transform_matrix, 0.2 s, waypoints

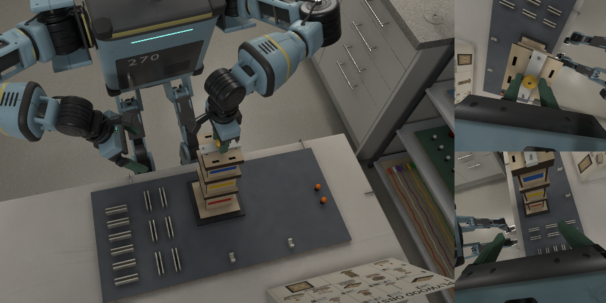R 394 -149 345, 8 56 -82, 99 -12 1, 110. L 451 54 357, 0 0 -100, -100 0 0, 35. Base. Camera 984 -207 1250, -47 25 -84, 38 92 7
right matrix: 0.092 0.993 0.077 0.394 0.818 -0.120 0.563 -0.149 0.568 0.011 -0.823 0.345; gripper: 0.110
left matrix: 0.004 -1.000 0.002 0.451 -1.000 -0.004 0.001 0.054 -0.001 -0.002 -1.000 0.357; gripper: 0.035
base: 0.000 0.000 0.000

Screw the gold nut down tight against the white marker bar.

right matrix: 0.092 0.993 0.078 0.394 0.818 -0.120 0.563 -0.149 0.568 0.012 -0.823 0.345
left matrix: 0.466 -0.885 0.001 0.451 -0.885 -0.466 0.002 0.054 -0.001 -0.002 -1.000 0.358
